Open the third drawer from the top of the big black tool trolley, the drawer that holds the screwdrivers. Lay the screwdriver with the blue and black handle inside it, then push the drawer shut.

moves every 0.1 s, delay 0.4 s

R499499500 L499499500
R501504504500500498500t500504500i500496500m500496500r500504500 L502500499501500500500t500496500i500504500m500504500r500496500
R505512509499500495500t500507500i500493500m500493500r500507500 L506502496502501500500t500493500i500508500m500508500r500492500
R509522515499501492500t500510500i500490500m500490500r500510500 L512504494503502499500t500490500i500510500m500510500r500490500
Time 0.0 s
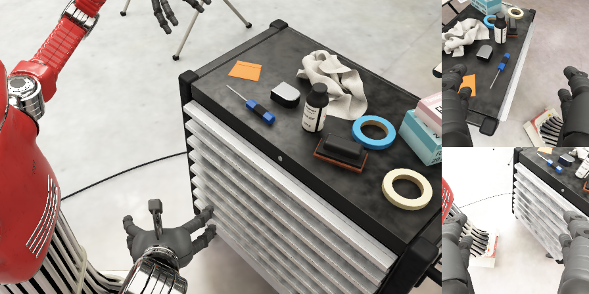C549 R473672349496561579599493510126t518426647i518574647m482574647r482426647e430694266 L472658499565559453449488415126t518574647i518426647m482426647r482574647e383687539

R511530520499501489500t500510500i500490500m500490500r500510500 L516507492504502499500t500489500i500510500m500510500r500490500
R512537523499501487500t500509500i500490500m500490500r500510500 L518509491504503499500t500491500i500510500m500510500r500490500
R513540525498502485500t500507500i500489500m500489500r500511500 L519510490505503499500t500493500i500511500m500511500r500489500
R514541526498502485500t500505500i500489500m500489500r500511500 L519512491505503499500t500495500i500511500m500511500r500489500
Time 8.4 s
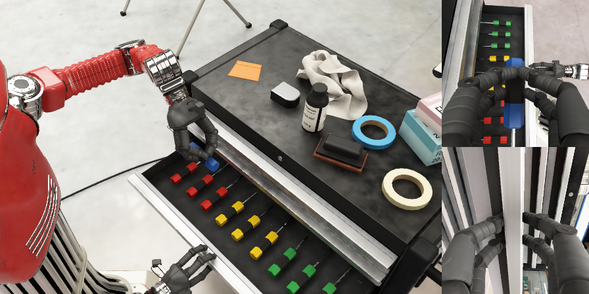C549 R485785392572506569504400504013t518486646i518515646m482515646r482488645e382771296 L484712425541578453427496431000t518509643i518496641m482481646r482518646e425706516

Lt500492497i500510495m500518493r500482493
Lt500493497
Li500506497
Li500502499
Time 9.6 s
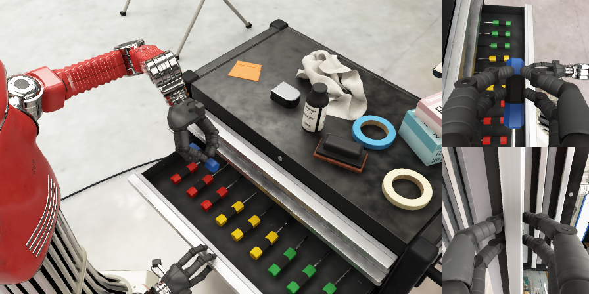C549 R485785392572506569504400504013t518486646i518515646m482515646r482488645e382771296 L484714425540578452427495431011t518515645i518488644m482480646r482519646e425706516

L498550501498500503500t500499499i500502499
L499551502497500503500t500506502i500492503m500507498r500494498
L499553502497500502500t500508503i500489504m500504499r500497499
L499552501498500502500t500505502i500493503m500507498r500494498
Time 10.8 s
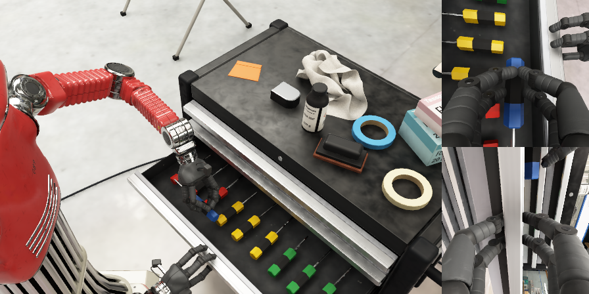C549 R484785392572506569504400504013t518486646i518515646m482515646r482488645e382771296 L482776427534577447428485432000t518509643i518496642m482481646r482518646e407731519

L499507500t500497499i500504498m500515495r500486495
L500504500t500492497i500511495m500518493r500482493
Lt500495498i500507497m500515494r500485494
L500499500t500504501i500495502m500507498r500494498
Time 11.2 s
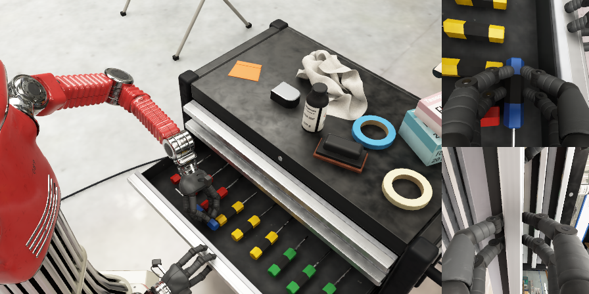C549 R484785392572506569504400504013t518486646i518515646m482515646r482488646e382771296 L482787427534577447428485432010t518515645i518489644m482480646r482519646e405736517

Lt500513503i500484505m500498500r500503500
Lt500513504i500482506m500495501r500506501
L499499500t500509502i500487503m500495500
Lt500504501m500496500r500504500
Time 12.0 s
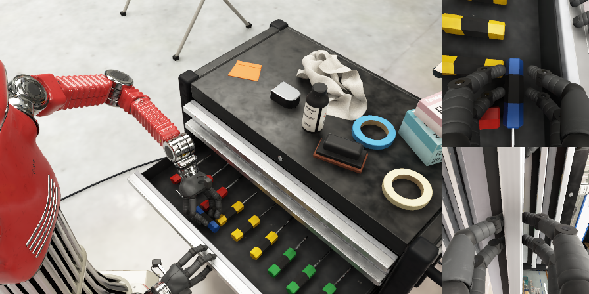C549 R484785392572506569504400504013t518486646i518515646m482515646r482488646e382771296 L482789427534577447428485432029t518523646i518478647m482477647r482523647e405737517

L499487500
L499478500
L498470501t500502500i500498500m500498500r500501500
L495460502t500505500i500494500m500495500r500505500
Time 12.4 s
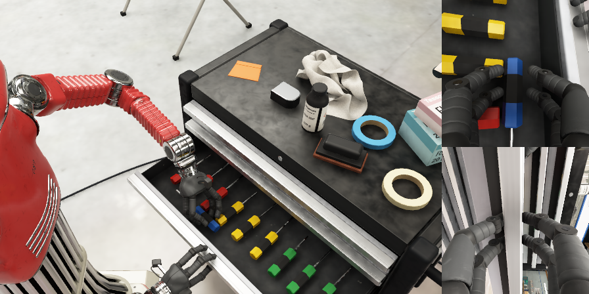C549 R484785392572506569504400504013t518486646i518515646m482515646r482488646e382771296 L482789427534578447428485432032t518524647i518476647m482475647r482524646e405737517

R500500501 L492454503501500499500t500509500i500491500m500491500r500508500
R505500505 L489451505502500498500t500511500i500489500m500489500r500511500
R513500512 L486453506502500498500t500511500i500488500m500488500r500512500e499477513
R523501521t500514494i500485494m500485494r500509496 L482455508502500498500t500511500i500488500m500488500r500512500
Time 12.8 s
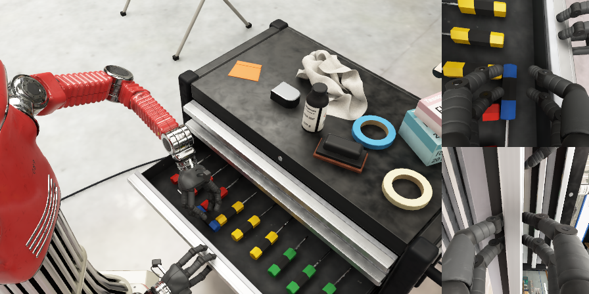C549 R484785392572506569504400504013t518486646i518515646m482514646r482488646e382771296 L482779427535577447428486432033t518525647i518476647m482475647r482525646e406734518

R530501528 L479458510502500498500t500511500i500488500m500488500r500512500
R535501532 L478464510502500498500t500509500i500490500m500490500r500510500
R538500534 L479471509i500494500m500494500
R540500537 L483478508501500499500r500503500
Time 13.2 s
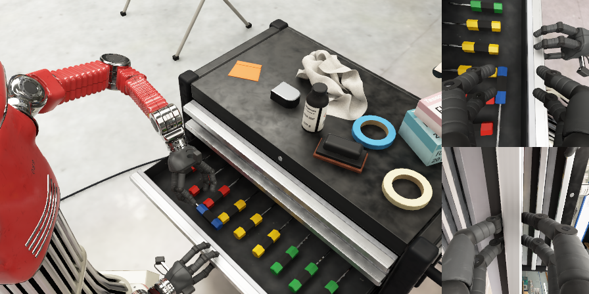C549 R488784395572506569504400504012t518486646i518514645m482514645r482490645e384771298 L476759429537578449428490431058t518537647i518463647m482463647r482537647e406725523

R540500537 L488485506
R540501537 L493492503
R540500536
R535500532 L500499500
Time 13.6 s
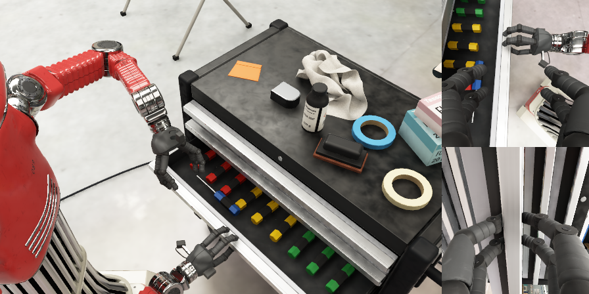C549 R502784408572505569503400504012t518487646i518514645m482514645r482490645e397772311 L467745433539578452428493431079t518547647i518453647m482453647r482547647e402716529

R530500528
R523500522
R518500517
R513500512
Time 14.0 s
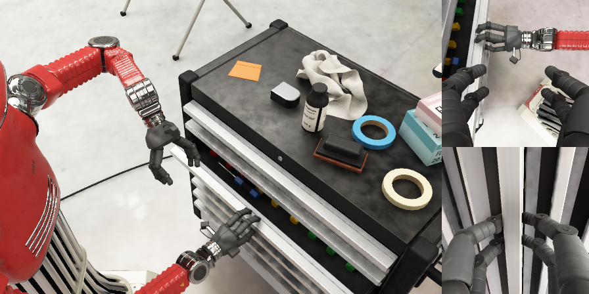C549 R519784424572505569503400504012t518487646i518514645m482514645r482490645e413767329 L465742434540578452428494431079t518548647i518452647m482452647r482548647e399714531

R509500509t500510496i500488496m500488496r500507497
R506500506t500503499i500496499m500496499r500502499
R504500504t500499500i500500501m500500501r500499500
R502500502i500501500m500501500
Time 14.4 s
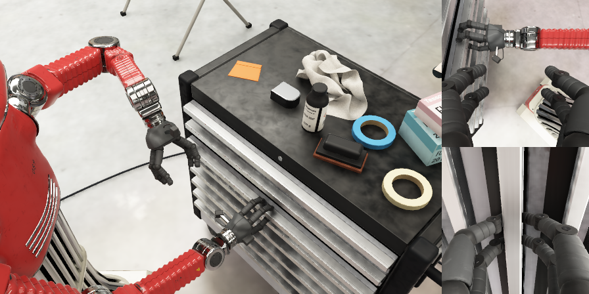C549 R528784433572505569503400504012t518487646i518514645m482514645r482490645e422760342 L465742434540578452428494431079t518548647i518452647m482452647r482548647e399714531

hold
Rt500499500i500500499m500500499r500499500
Rt500497500i500502499m500501499r500497500
Rt500492500i500507500m500506500r500490500
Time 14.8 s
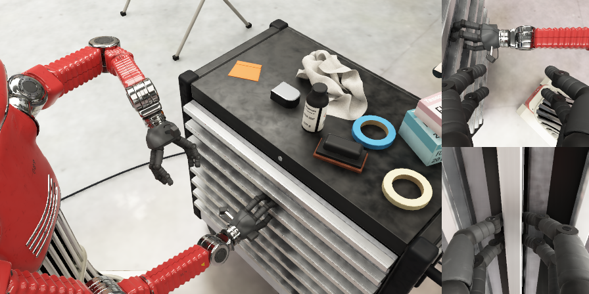C549 R530785435572506569504400504015t518485646i518516646m482516646r482488646e425757347 L465742434540578452428494431079t518548647i518452647m482452647r482548647e399714531

Rt500489500i500512500m500512500r500487500
Rt500489500i500513501m500515501r500486501
Ri500514501m500515501r500490501
Ri500512501m500513501
R500498502i500510501m500510501
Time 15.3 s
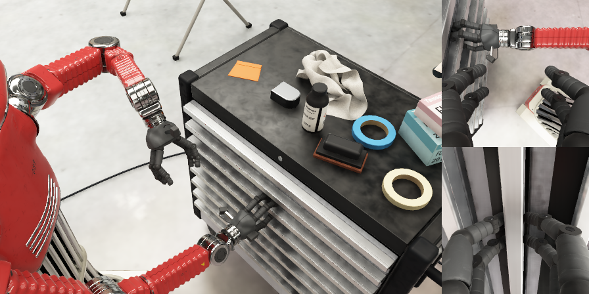C549 R530785435572507569505400505021t518482646i518519645m482519645r482485646e425757347 L465742434540578452428494431079t518548647i518452647m482452647r482548647e399714531

R501498502m500508501
R498498499i500506502m500506502
R493497495t500498500i500506501m500507501r500497500
R484499486t500494500i500504500r500494500
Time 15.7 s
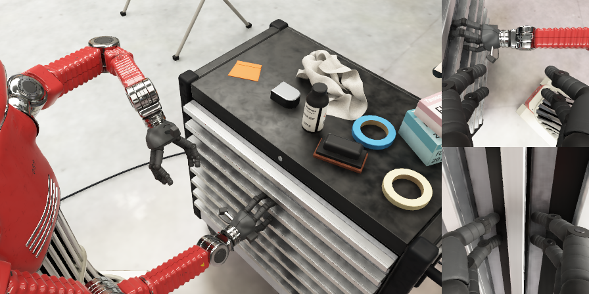C549 R530785435572507569505400505044t518471646i518531645m482531645r482472646e425757346 L465742434540578452428494431079t518548647i518452647m482452647r482548647e399714531

R475499477t500491500i500504500m500503500r500491500
R467497471499500501500t500489500i500505500m500504500r500489500
R462494467497500503500t500489500i500508500m500507500r500488500
R462490467496500504500t500490500i500508500m500508500r500489500
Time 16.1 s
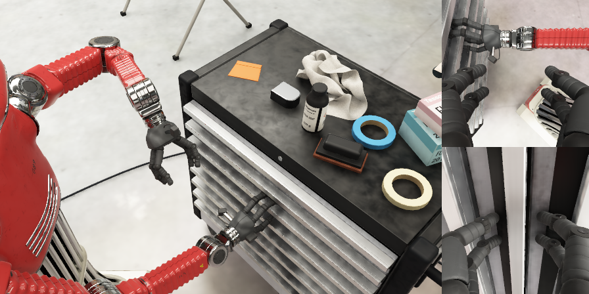C549 R529786434572507569505400505051t518471646i518538647m482538647r482471646e424758345 L465742434540578452428494431079t518548647i518452647m482452647r482548647e399714531

R465488469496500504500t500493500m500505500
R472487476497500503500i500502500
R480489483e491498471
R488492489500499501500e496497481
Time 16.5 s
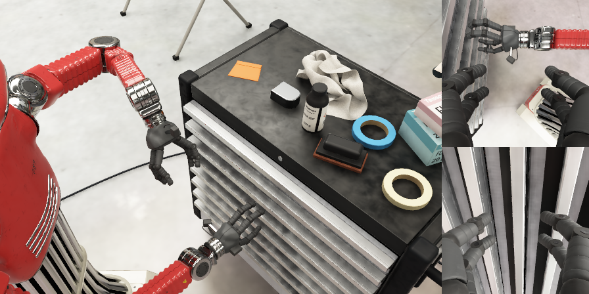C549 R516785422572510568508401507068t518459646i518543647m482543647r482460647e414767327 L465742434540578452428494431079t518548647i518452647m482452647r482548647e399714531

Re499498493
R499498499500500500500
hold
hold
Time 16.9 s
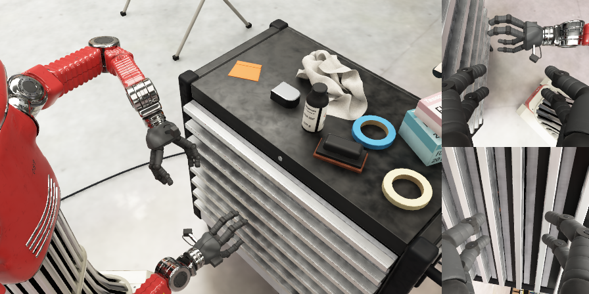C549 R504781411572517567512401512080t518452646i518548647m482548647r482453647e406768310 L465742434540578452428494431079t518548647i518452647m482452647r482548647e399714531

hold
hold
hold
hold
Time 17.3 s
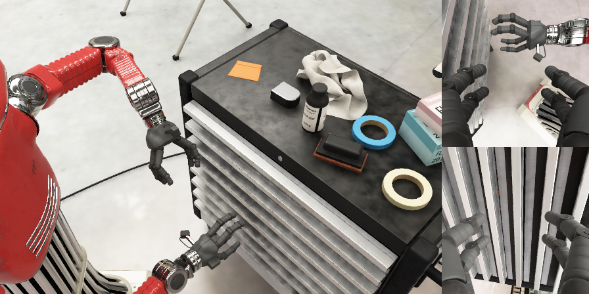C549 R503780409571518568513402512080t518452646i518548647m482548647r482453647e406768309 L465742434540578452428494431079t518548647i518452647m482452647r482548647e399714531

hold
hold
hold
hold
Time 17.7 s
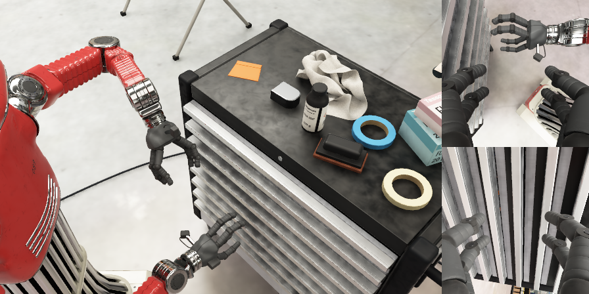C549 R503780409571517568513402512080t518452646i518548647m482548647r482453647e406768309 L465742434540578452428494431079t518548647i518452647m482452647r482548647e399714531

hold
hold
hold
hold
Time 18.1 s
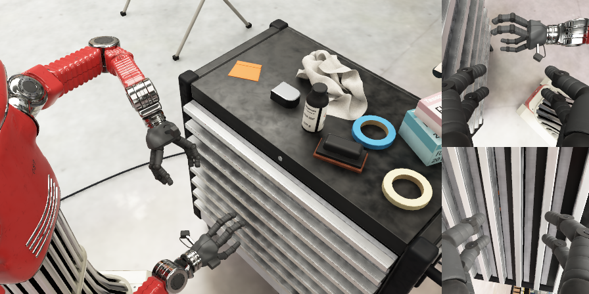C549 R503780409571517568513402512080t518452646i518548647m482548647r482453647e406768309 L465742434540578452428494431079t518548647i518452647m482452647r482548647e399714531

done
